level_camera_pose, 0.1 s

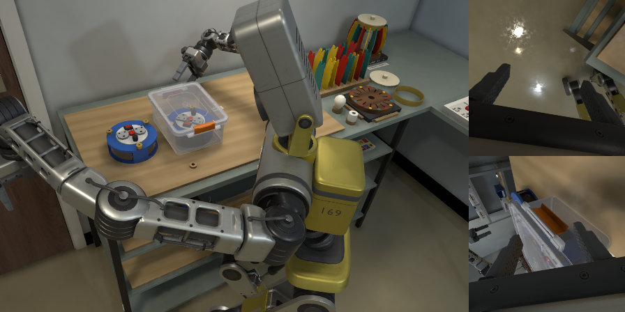R -139 769 1244, -48 53 -70, 30 85 43, 74. L -399 673 602, -1 100 0, 68 1 73, 100. Base. Camera 1705, 5 66 75, 100 -7 0
R465692561452553430530585543074 L400668400499600500568501573100 B500500500

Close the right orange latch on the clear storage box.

R465693560
